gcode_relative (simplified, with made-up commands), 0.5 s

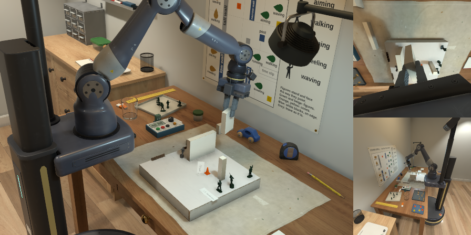R 487 -223 231, -17 -2 -99, 25 -97 -2, 19. Base. Camera -451 -1126 861, 54 71 -45, 80 -60 2

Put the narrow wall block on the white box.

G91 G1 X-37.5 Y-56.0 Z-59.4 A-1.6 B1.8 C-15.2 S15.5
